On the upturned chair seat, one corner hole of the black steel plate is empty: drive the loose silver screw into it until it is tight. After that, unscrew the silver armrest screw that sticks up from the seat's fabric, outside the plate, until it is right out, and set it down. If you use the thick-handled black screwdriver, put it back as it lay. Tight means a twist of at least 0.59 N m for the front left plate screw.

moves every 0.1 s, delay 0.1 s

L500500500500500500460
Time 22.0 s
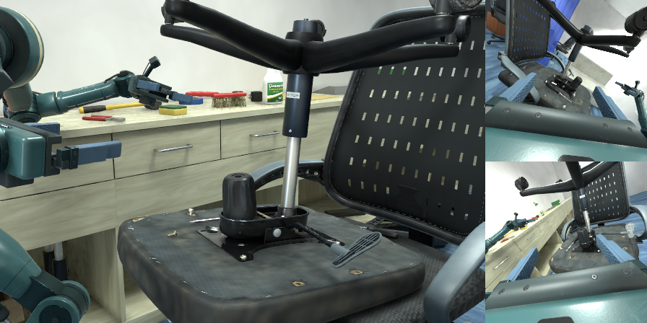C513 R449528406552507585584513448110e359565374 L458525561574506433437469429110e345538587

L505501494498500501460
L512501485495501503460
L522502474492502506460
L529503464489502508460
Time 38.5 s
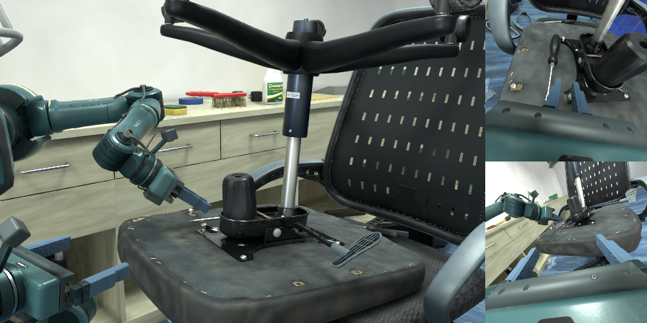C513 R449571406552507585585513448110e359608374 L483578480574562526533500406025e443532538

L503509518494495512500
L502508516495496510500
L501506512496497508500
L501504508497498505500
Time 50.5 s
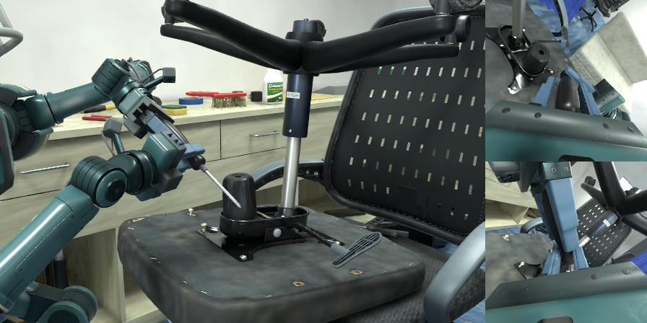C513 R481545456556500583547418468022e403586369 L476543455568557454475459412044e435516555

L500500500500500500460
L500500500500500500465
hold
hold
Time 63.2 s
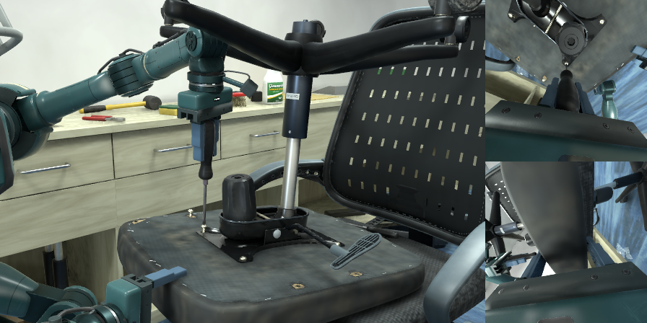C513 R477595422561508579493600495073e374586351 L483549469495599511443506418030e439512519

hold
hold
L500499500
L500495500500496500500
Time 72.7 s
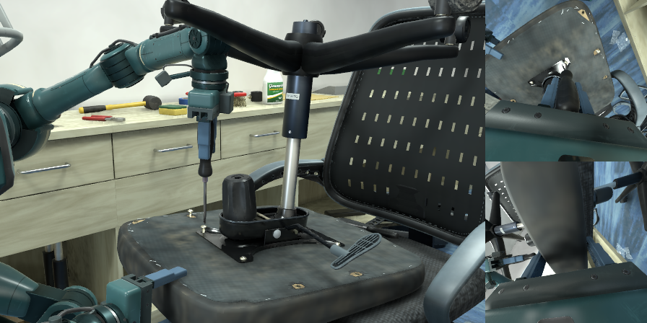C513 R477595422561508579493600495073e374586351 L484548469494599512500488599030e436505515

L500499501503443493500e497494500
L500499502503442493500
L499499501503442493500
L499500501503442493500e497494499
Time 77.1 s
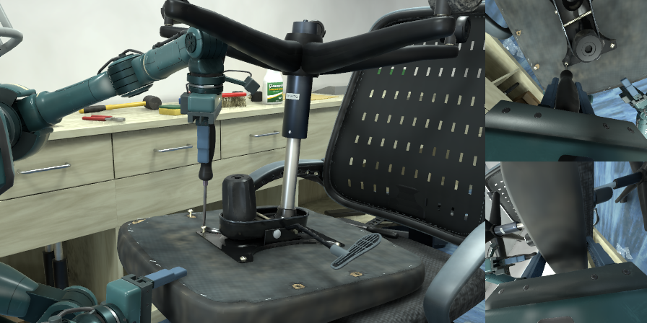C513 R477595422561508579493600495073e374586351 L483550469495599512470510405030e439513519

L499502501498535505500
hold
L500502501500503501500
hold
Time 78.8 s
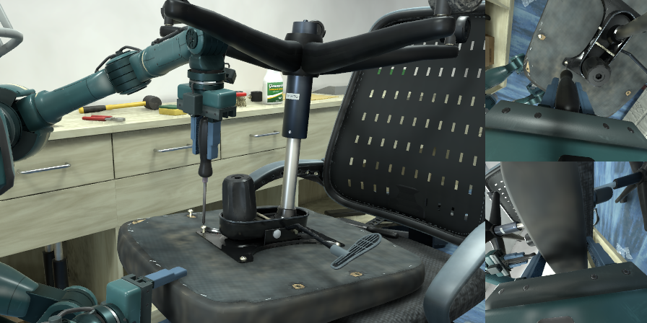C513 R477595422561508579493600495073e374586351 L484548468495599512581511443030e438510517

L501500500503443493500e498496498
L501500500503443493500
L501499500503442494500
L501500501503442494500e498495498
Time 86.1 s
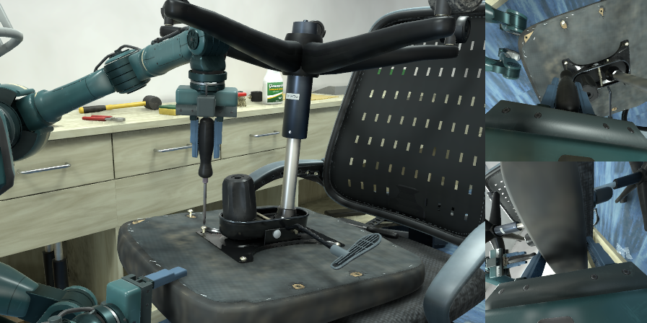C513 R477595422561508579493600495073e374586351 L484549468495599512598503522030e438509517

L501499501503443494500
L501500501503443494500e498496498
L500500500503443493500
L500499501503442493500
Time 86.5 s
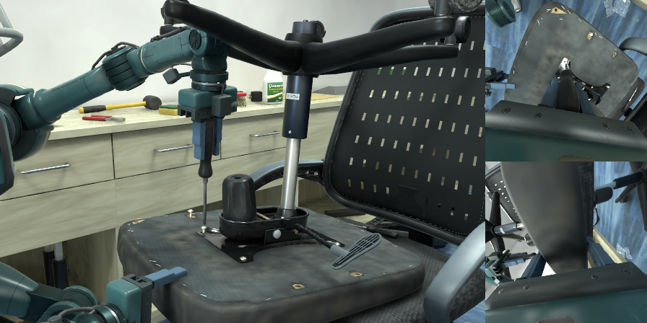C513 R477595422561508579493600495073e374586351 L484549469494599512559494581030e437508516

L500499501503442493500e498495500
L501500502503442493500
L500499501503443493500
L500500501503443494500e496494499
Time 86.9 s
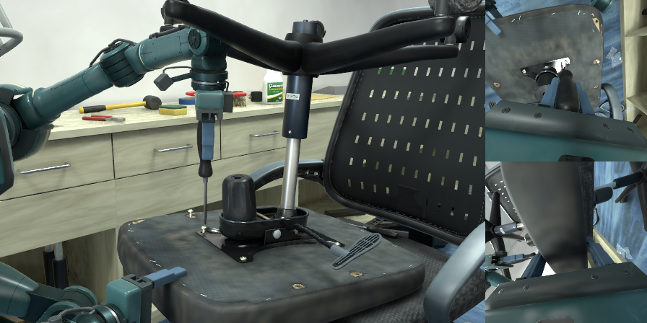C513 R477595422561508579493600495073e374586351 L484548469495599512479487597030e436506516

L499499500503443494500
L499499500503443493500
L499500501503443493500e497494500
L499499501503443493500
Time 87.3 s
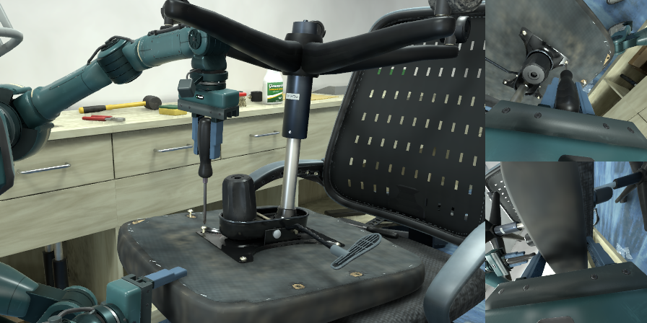C513 R477595422561508579493600495073e374586351 L484548469494599512414489549030e435504516

L499499500503442493500
L499499500503443493500e496493498
L499500500503446494500
L499499500502466496500
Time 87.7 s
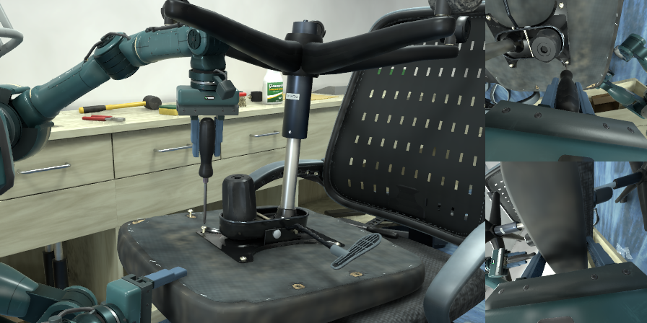C513 R477595422561508579493600495073e374586351 L484548469495599512405498470030e434501515

L500500500501486498500
hold
hold
hold
L500504500
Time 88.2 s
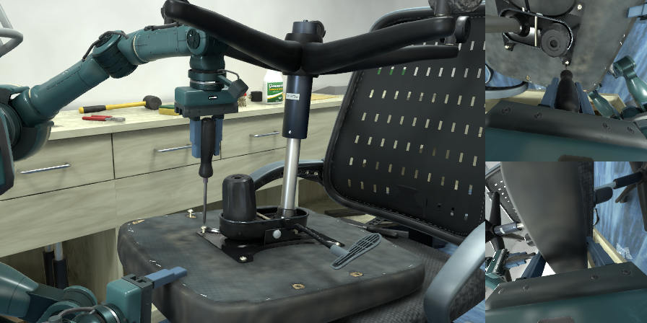C513 R477595422561508579493600495073e374586351 L484548469495599512413501450030e433501515

L500508500500504501500
L500507501499523503500
L501503501498544505500e503504502
L502502501498555507500
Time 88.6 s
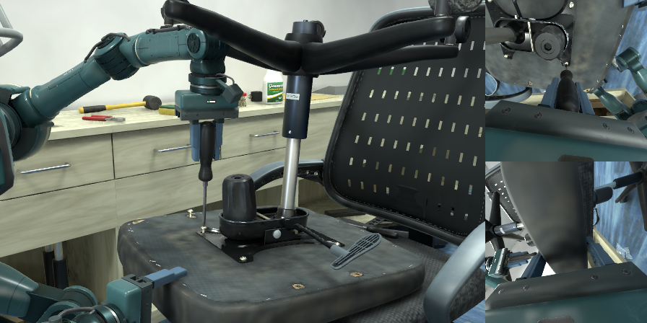C513 R477595422561508579493600495073e374586351 L484550469494599511405498470030e434502516

L502502501498558507500
L501502501497558506500e503504503
L501502501497557506500
L502502500498558506500
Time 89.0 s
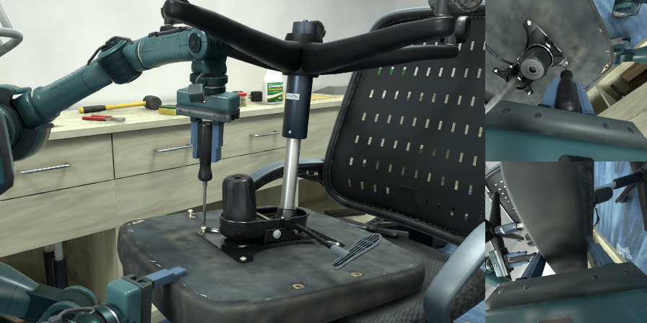C513 R477595422561508579493600495073e374586351 L484550469494599511420488558030e435504517

L502502500497558506500
L502502500497559506500e503505500
L501502499497558506500
L501502499497558506500
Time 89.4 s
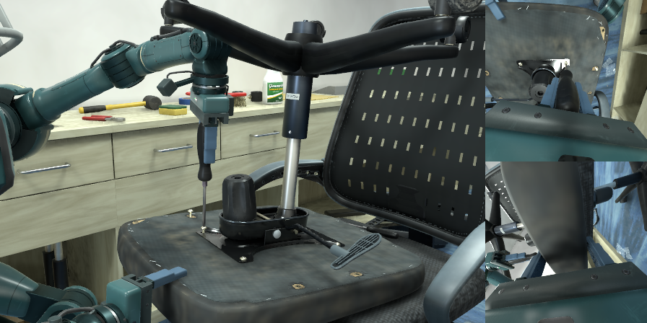C513 R477595422561508579493600495073e374586351 L484550469493599512490488599030e437507516

L501502499497557506500e501503501
L501502499496558506500
L500502499496558506500
L500502499496558506500e502504503
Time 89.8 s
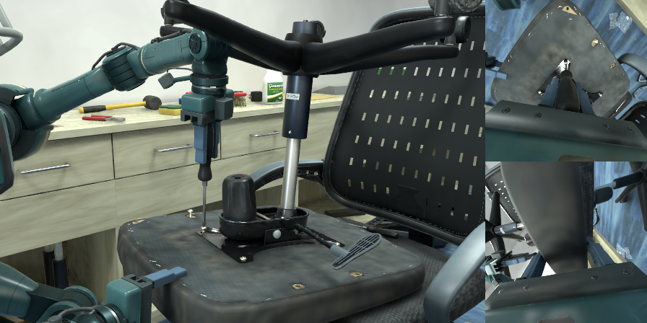C513 R477595422561508579493600495073e374586351 L484550469493599512559494581030e437508516

L500502499496558506500
L500502499496559507500
L500502499496558507500e501504503
L499502500496558507500
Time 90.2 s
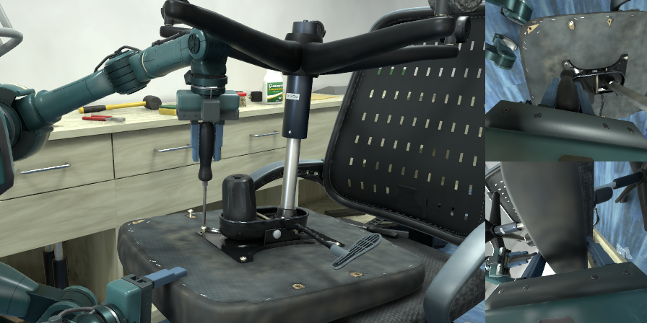C513 R477595422561508579493600495073e374586351 L484550468494599513599505512030e438510516

L499502500496558507500
L499502500496558507500e502504504
L499502500496558507500
L499502501496557507500
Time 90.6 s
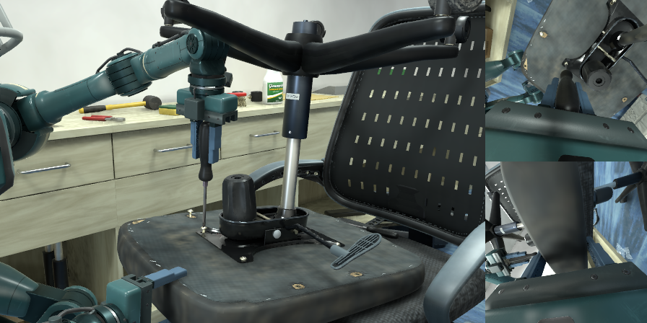C513 R477595422561508579493600495073e374586351 L483550469495599512567513427030e439512518

L499502501496558508500e501503503
L500502501496558508500
L500502501497558508500
L500502501497558507500e501504502
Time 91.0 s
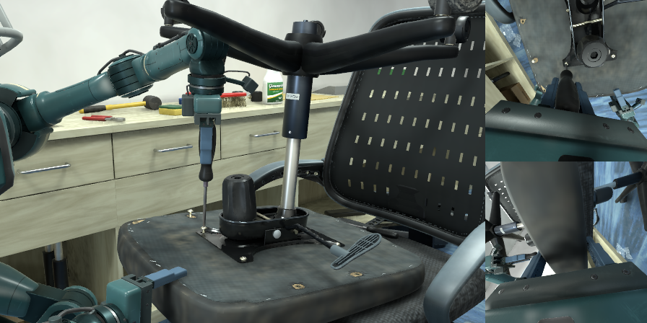C513 R477595422561508579493600495073e374586351 L484550469494599512501512401030e439513518

L500502501497554507500
L500502501498536505500
hold
hold
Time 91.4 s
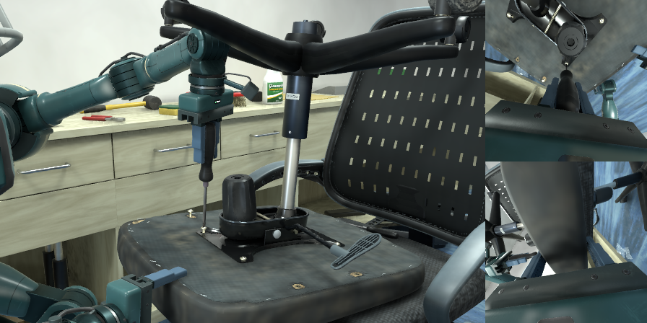C513 R477595422561508579493600495073e374586351 L484550469495599512442506419030e440514519

hold
L500498501
L500494500501497500500
L500494500502477497500
L499497499503456495500e497494499
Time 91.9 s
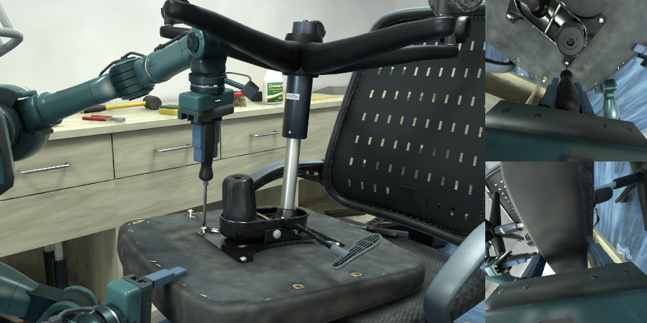C513 R477595422561508579493600495073e374586351 L484549469494599512444506418030e440514518

L500499499503445493500
L500499499503443493500
L500500499503443493500
L500500499503443493500e498496499
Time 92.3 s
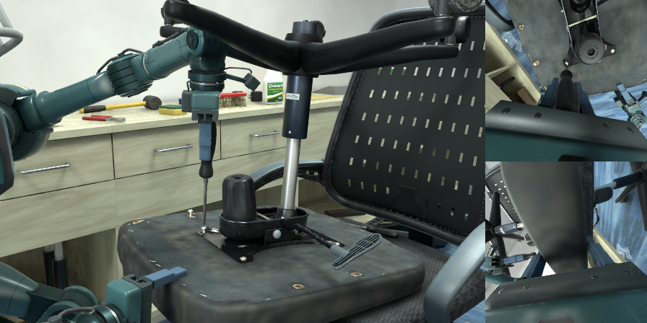C513 R477595422561508579493600495073e374586351 L484549469494599512522513403030e439512518

L500500498503443493500
L500500499503442493500
L501500500503443494500e498496498
L501500500503443494500
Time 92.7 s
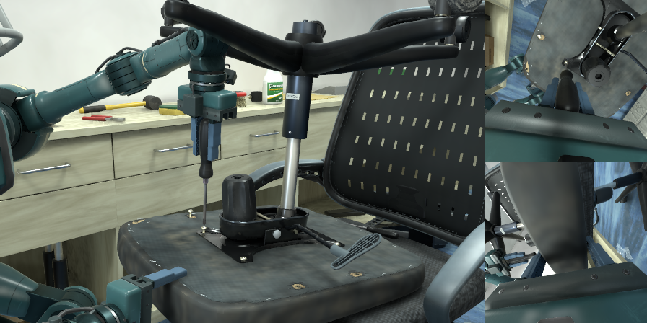C513 R477595422561508579493600495073e374586351 L484549468495599512581511443030e439511517

L501499500504443493500
L501500500504443493500e498496498
L501499500503443493500
L501499500503443493500
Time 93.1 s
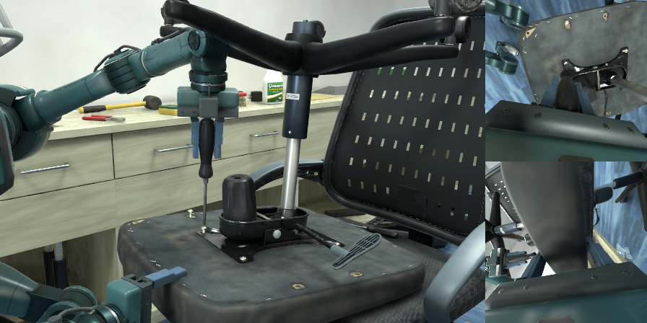C513 R477595422561508579493600495073e374586351 L484549468494599512598503522030e438510516

L501500501503443493500e498496499
L500500501503443493500
L500499501503442493500
L500499501503443494500e498495499
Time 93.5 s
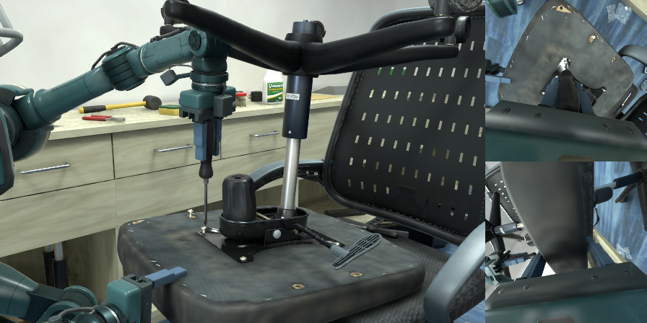C513 R477595422561508579493600495073e374586351 L484549468495599512550492586030e437508516

L500499501503443494500
L500499501503443493500
L500500501503443493500e497494500
L500500501503443493500
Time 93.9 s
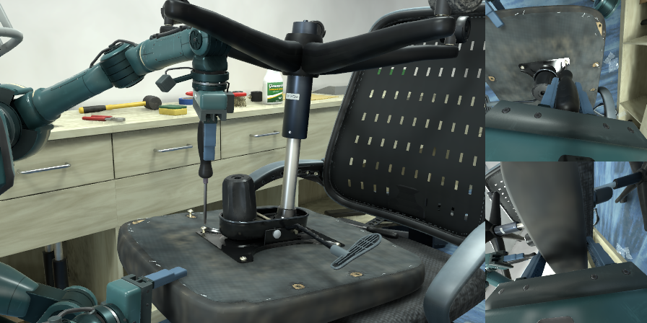C513 R477595422561508579493600495073e374586351 L485549469494599512459487590030e436506516

L499499501504443493500
L499499501503443493500e498494500
L499499500503443493500
L499499500503443493500e496493498
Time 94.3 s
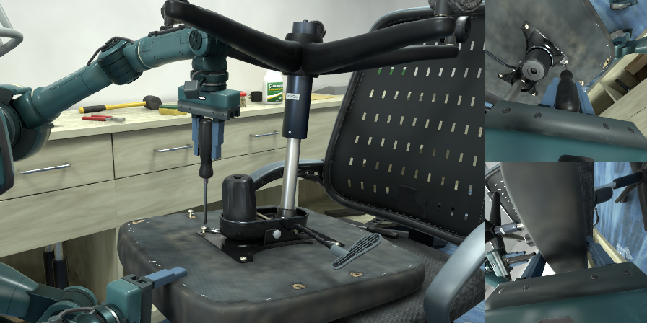C513 R477595422561508579493600495073e374586351 L484549469494599512409490540030e435504516

L499500500503443493500
L499499500503447494500
L499499500502465496500
L499500500501486498500
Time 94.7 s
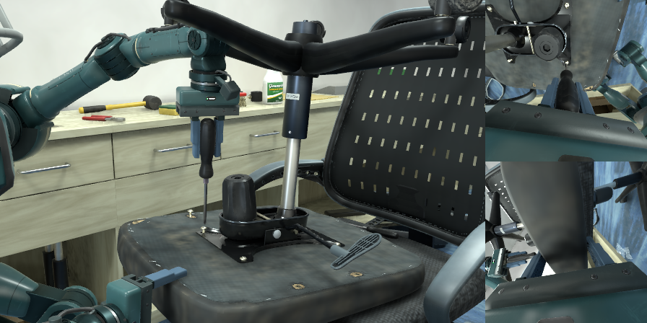C513 R477595422561508579493600495073e374586351 L484549469494599512410500455030e434502515

L500500500
hold
L500500500
L499504500e499498500
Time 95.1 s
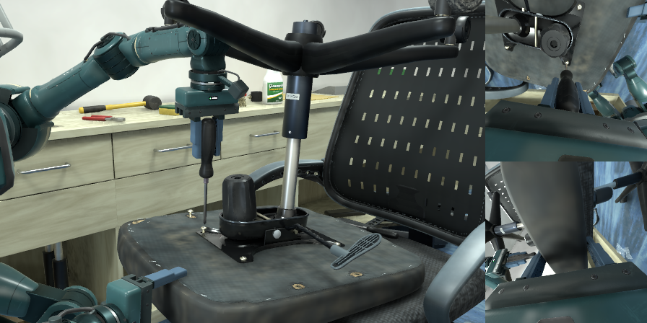C513 R477595422561508579493600495073e374586351 L484549469494599512413501451030e434502515

L499508500500503501500e499499502
L500506500499522503500e502503502
L501504500497544506500e504506503
L501504501496555507500e506508504
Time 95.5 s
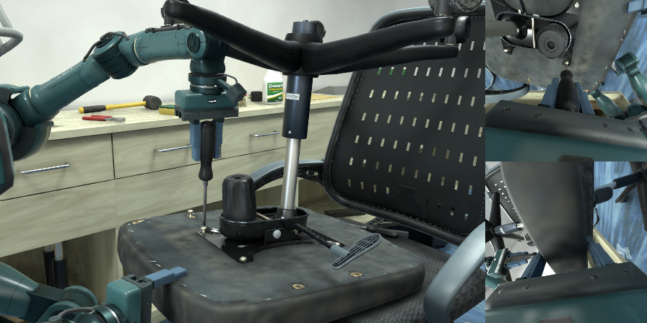C513 R477595422561508579493600495073e374586351 L484550469494599512408500462030e434501515

L501504500496558507500e504508504
L501504500497558507500e504508503
L502503500497558507500e504507501
L502502500497558506500
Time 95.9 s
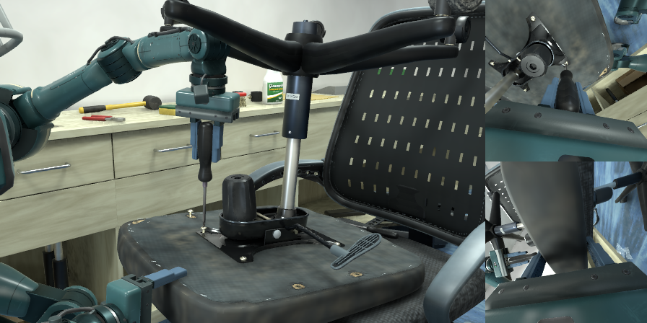C513 R477595422561508579492600495073e374586351 L484550469494599512409490540030e435504516

L502502500497558506500
L501502500497558506500e502505501
L501502499497558506500
L501502499497558506500
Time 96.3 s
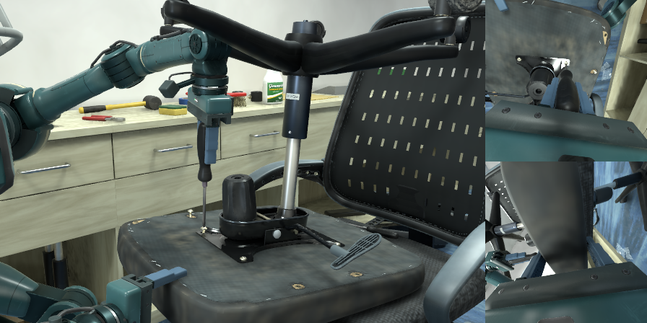C513 R477595422561508579492600495073e374586351 L484550469493599512479487597030e437507516

L501502499496558506500e502503502
L501502499496559506500
L500502499496558506500
L500502499496558506500
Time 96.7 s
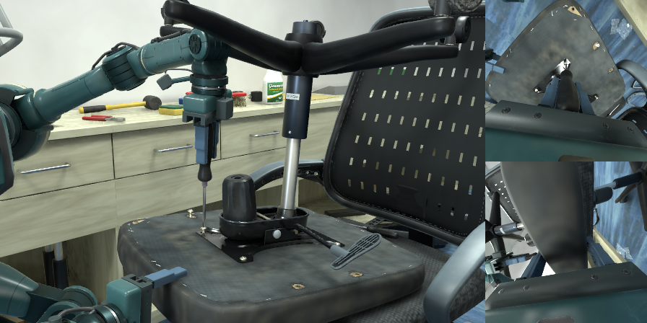C513 R477595422561508579492600495073e374586351 L484550468494599512559494581030e438509516

L500502499496558507500e501504503
L500502499496558507500
L500502499496557507500
L499502500496558507500e502504504
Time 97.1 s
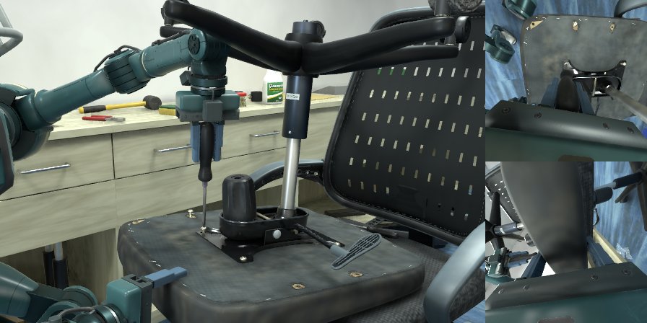C513 R477595422561508579492600495073e374586351 L484550468494599513597503522030e438510517

L499502500496558507500
L499502500496558507500
L499502501496558508500e501504503
L499502501496559508500
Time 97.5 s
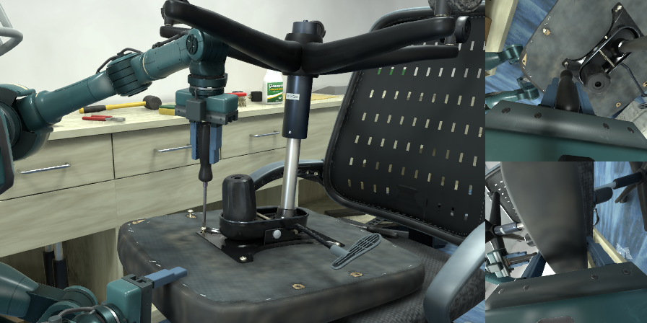C513 R477595422561508579492600495073e374586351 L483550468495599513582512443030e439512518

L499502501496558508500
L500502501497558508500e501505502
L500502501496559508500
L500502501497558508500e500502501
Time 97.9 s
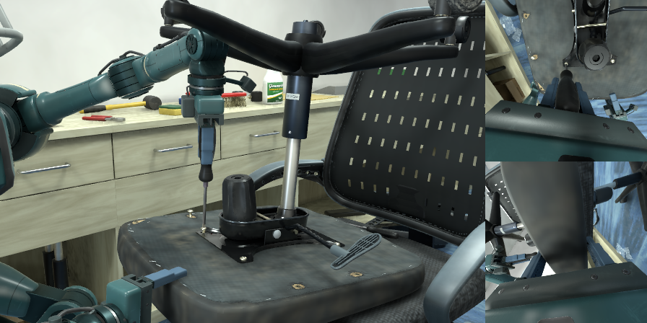C513 R477595422561508579492600495073e374586351 L483550469495599512511513401030e439513518

L500502501497554507500
L500502501498534504500
L500502501499513502500
hold
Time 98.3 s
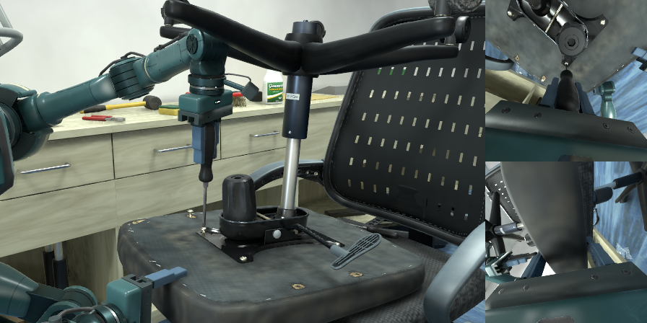C513 R477595422561508579492600495073e374586351 L484550469495599512444507417030e440514519

hold
L500498500
L500494500501497500500
L500494500502478497500
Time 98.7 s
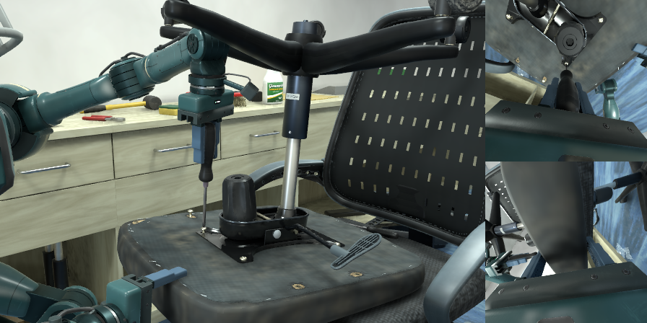C513 R477595422561508579492600495073e374586351 L484550469494599512444506418030e440514518

L499497499503456495500
L500499499503444493500e498495500
L500499499503444493500
L500499499503443493500
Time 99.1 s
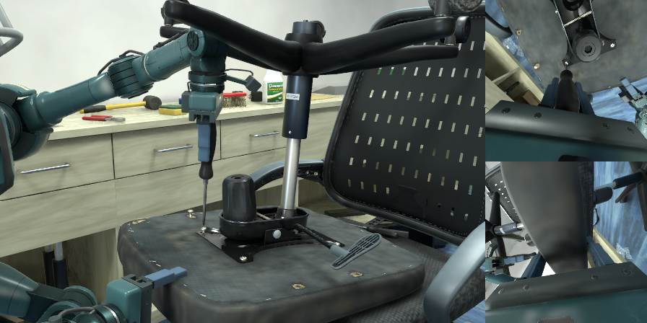C513 R477595422561508579492600495073e374586351 L484549469494599512502512401030e439513517

L500500499503443493500e498497499
L500500499503443493500
L500499499503443493500
L501500499503443494500e498496498
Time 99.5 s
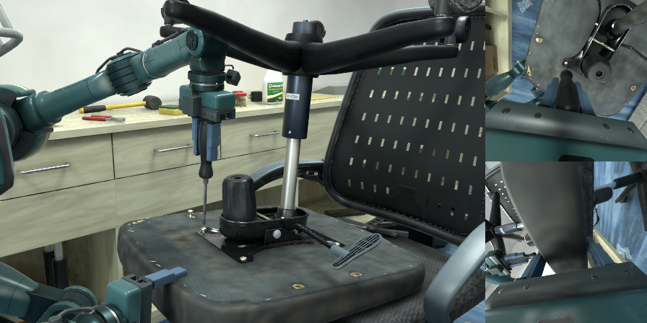C513 R477595422561508579492600495073e374586351 L484549468495599512574512434030e439511517

L501500500503443494500
L501499500504443493500
L501500500504443493500e497496498
L501500500503442493500
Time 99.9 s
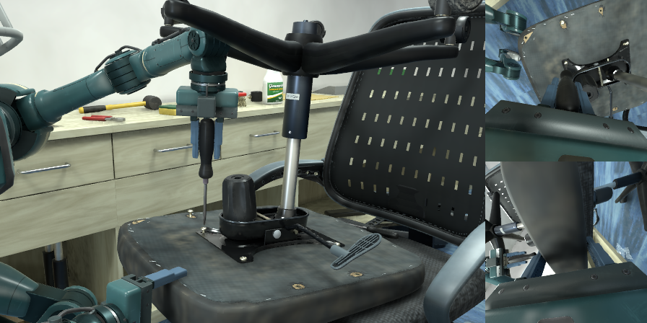C513 R477595422561508579492600495073e374586351 L484549468494599512599504511030e438510516

L501500501503443493500
L501499501503443493500e498496499
L500499501503443493500
L500499501503443493500
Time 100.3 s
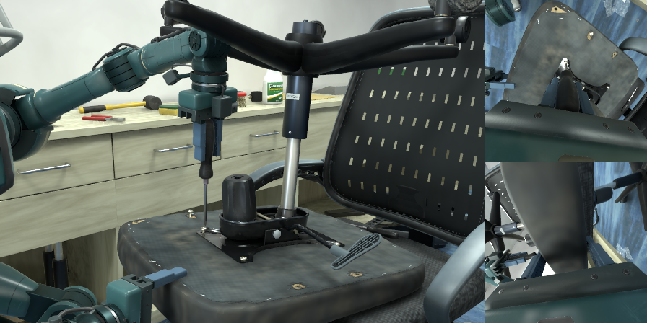C513 R477595422561508579492600495073e374586351 L485549468494599512559494581030e437509516

L501500501503443494500e497495499
L500499501503443494500
L500499501503442493500
L500500501504442493500
